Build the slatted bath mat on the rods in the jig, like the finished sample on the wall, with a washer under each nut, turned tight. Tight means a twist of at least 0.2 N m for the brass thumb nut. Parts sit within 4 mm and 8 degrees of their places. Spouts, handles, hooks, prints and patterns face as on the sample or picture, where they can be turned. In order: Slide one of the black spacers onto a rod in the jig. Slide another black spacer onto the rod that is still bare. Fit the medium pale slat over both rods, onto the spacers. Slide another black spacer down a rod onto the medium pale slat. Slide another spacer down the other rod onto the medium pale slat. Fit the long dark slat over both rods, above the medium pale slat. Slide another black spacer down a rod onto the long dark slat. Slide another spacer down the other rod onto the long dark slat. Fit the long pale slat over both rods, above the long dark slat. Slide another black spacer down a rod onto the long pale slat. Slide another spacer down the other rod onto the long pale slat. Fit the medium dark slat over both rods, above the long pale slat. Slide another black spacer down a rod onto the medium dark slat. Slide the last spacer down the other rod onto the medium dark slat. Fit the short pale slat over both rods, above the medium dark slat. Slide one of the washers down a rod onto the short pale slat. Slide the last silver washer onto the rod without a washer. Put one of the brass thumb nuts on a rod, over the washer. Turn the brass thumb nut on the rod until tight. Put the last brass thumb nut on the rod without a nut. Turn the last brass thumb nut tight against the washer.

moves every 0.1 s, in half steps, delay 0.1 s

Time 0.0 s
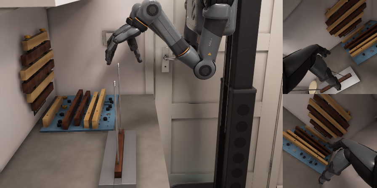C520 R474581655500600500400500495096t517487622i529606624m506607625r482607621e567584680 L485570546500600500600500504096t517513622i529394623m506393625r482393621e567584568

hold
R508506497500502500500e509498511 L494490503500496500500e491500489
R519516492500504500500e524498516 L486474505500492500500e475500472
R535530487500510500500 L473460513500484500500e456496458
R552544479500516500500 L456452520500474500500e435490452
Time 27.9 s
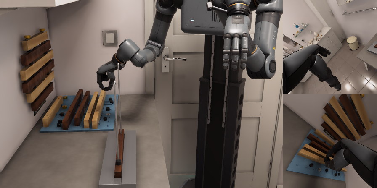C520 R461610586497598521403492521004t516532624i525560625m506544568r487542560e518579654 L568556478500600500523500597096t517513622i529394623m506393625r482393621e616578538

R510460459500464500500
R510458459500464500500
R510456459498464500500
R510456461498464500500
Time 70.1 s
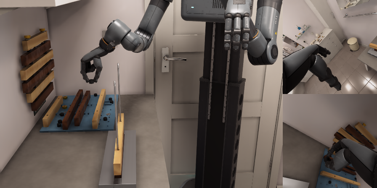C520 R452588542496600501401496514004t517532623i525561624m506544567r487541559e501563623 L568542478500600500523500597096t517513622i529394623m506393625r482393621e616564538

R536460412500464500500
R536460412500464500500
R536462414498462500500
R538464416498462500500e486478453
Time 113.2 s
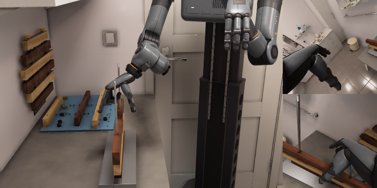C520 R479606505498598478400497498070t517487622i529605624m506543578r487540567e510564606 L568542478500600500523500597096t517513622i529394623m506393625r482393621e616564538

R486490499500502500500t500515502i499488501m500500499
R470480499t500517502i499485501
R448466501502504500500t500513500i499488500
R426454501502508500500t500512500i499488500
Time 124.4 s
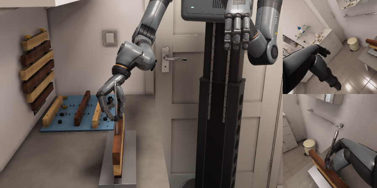C520 R480603477522591466409506458005t517530624i525559625m506544567r487541560e504556595 L568542478500600500523500597096t517513622i529394623m506393625r482393621e616564538

R500550502t501501500i500499500e498500498
R500530500t501499500i500501500e496496498
R500514500t501498500e498496498
Rt501498500i500502499
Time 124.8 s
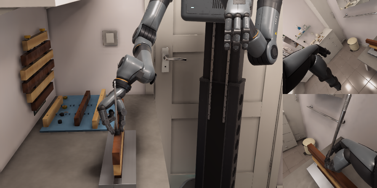C520 R480612477522591465409506458007t517529624i525560625m506544567r487541560e505557594 L568542478500600500523500597096t517513622i529394623m506393625r482393621e616564538

Rt500497500i500502500
Rt500495500i501507500m500500501r500500501
R500500500t500495500i501508500m500500504r500499504
Rt500498500m500500506r500499505
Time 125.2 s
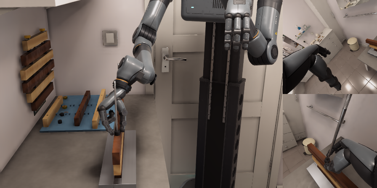C520 R480613478522591465409506458013t518524624i525565625m506544567r487541560e505556594 L568542478500600500523500597096t517513622i529394623m506393625r482393621e616564538

Rt499500500m500500506r500499505
R498494502r500500503
R495480507m500500502r500500502
R487464515
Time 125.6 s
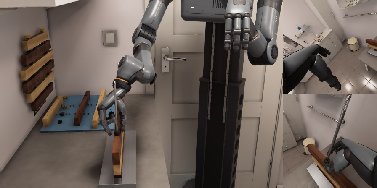C520 R480612478522591465409506458016t517523624i526569625m506544574r487540566e504556594 L568542478500600500523500597096t517513622i529394623m506393625r482393621e616564538

R473446531500504500500
R458438546502508500500
R449436557504512500500
R444440563504516500500e470500543
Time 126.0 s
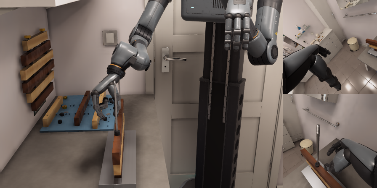C520 R473600485520592465408506462016t517523624i526569625m506544574r487540566e500557601 L568542478500600500523500597096t517513622i529394623m506393625r482393621e616564538

R442442566506520501500e470498541
R438448568506520501500e475496536
R434460568506522499500e479496534
R428474569508524499500
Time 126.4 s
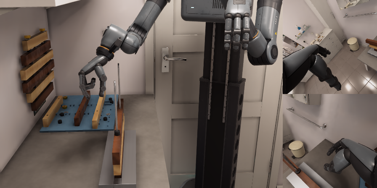C520 R459588500515593466403506476016t517523624i526569625m506544574r487540566e494557610 L568542478500600500523500597096t517513622i529394623m506393625r482393621e616564538

R424490567508526501500
R421504563508526501500
R421520561508526499500
R421532561508526501500e488494517
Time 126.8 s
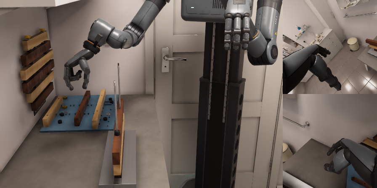C520 R442587515508595469400507496016t517523624i526569625m506544574r487540566e491557616 L568542478500600500523500597096t517513622i529394623m506393625r482393621e616564538

R425540561508524501500e488494519
R432544565506524501500e494496519
R440548570506524501500e498500520
R446552573506524501500
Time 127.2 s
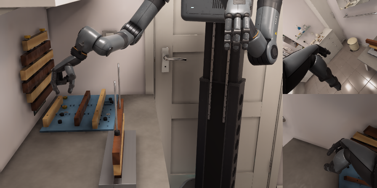C520 R426596529502596473401507515016t517523624i526569625m506544574r487540566e489556620 L568542478500600500523500597096t517513622i529394623m506393625r482393621e616564538

R453552575506526501500
R459554578508528501500
R465556578508526501500
R469558579508524501500
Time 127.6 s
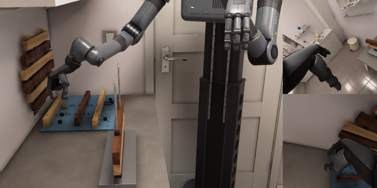C520 R415608546497598478406505535016t517523624i526569625m506544574r487540566e490557624 L568542478500600500523500597096t517513622i529394623m506393625r482393621e616564538

R473558583506524501500
R478558584506522501500
R477558582506520499500e502502522
R477558582506520501500e500500518
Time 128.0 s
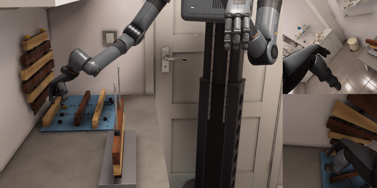C520 R409621565493598484414503551016t517523624i526569625m506544574r487540566e492558628 L568542478500600500523500597096t517513622i529394623m506393625r482393621e616564538

R477560582506518501500
R479562576504516500500
R484566562502512500500
R490564543502508502500
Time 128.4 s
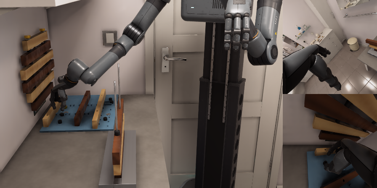C520 R404635582491599488422501562016t517523624i526569625m506544574r487540566e492558631 L568542478500600500523500597096t517513622i529394623m506393625r482393621e616564538

R494550523
R499532506
R500514502
R500504500
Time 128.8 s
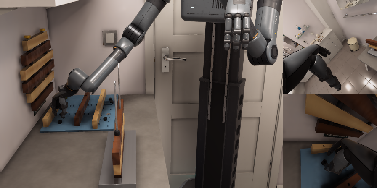C520 R403644587490599489423500564016t517523624i526569625m506544574r487540566e492558626 L568542478500600500523500597096t517513622i529394623m506393625r482393621e616564538

hold
hold
hold
R502514500
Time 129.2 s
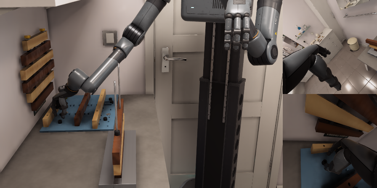C520 R403645587490599489423500564016t517523624i526569625m506544574r487540566e492558625 L568542478500600500523500597096t517513622i529394623m506393625r482393621e616564538

R502528500
R502530498
R500524498
R500514500
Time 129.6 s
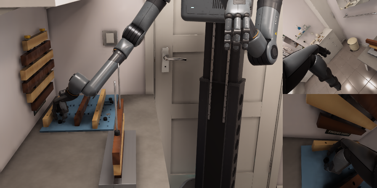C520 R403650587490599489423500564016t517523624i526569625m506544574r487540566e492558621 L568542478500600500523500597096t517513622i529394623m506393625r482393621e616564538

hold
R500500500
Rt500503500i500497500
Rt500505500i499495500
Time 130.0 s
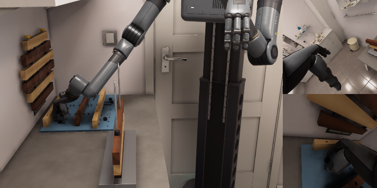C520 R403651587490599489423499564016t517524624i526569625m506544574r487540566e492558618 L568542478500600500523500597096t517513622i529394623m506393625r482393621e616564538

Rt500505500
Rt500504500i499495500
Rt500504500i499495500
Rt500504500i499495500
